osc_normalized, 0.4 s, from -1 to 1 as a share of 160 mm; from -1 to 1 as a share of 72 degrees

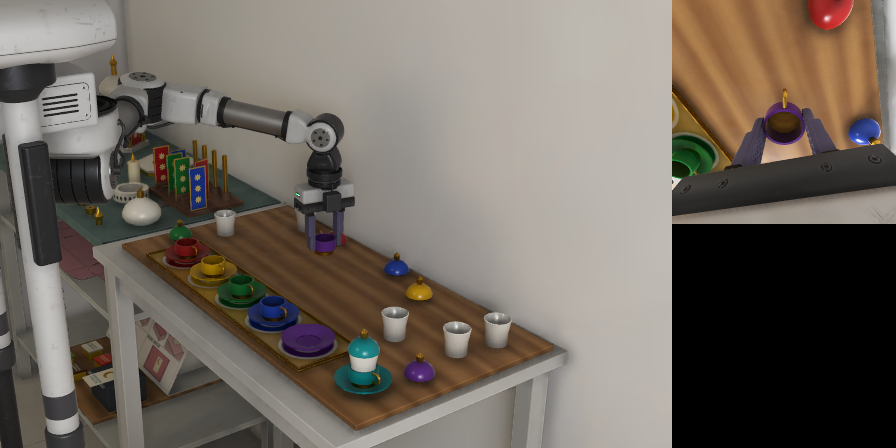R 737 26 834, 0 0 -100, 98 -18 0, 46. Base. Camera -272 -1380 1555, 55 75 -37, 81 -59 1

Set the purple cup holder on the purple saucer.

[-0.286, -0.337, 0.068, 0.001, 0.001, -0.467, 0.26, 0.000, 0.000, 0.000]
